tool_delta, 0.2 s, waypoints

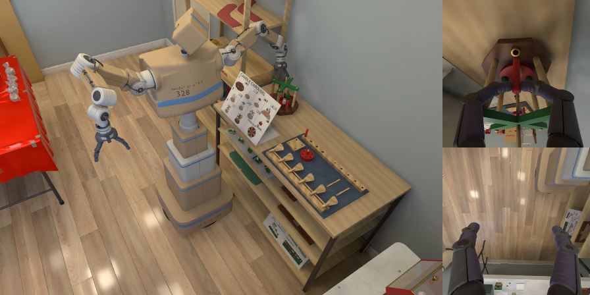R -478 1070 992, 0 100 0, 85 0 52, 126, tips 0 -74 146, 0 74 147. L 437 1280 1881, 8 92 -38, 98 -1 19, 9, tips 0 13 129, 0 -12 130. Base. Camera 1417, 1 72 70, 100 -2 0

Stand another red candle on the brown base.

R500500500500500500500i500500500 L507500513500501500491t500495498i500509495 B500500500
